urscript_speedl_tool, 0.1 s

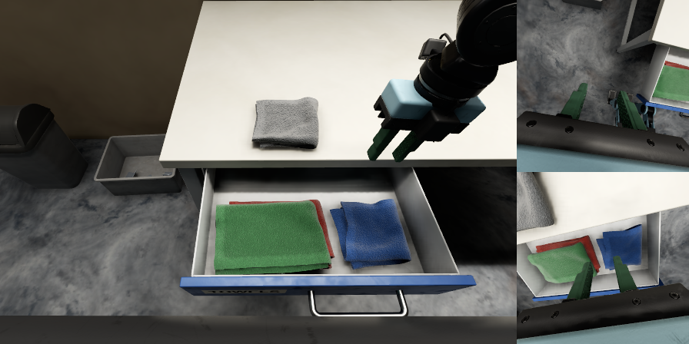R 214 317 253, -10 100 -1, 100 10 1, 35. L -339 213 158, 0 99 17, 100 0 -1, 49. Base. Head 0 56. Camera 1202, 0 83 56, 100 0 0

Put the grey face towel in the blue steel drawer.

speedl(in_tool([0.146, -0.106, 0.009, 0.10, -0.01, 0.00]), a=5) # right
rq_move(175) # right
speedl(in_tool([0.000, 0.000, 0.000, 0.00, 0.00, 0.00]), a=5) # left
rq_move(140) # left
set_base([0.000, 0.000, 0.00])
set_head([0.00, 0.00])
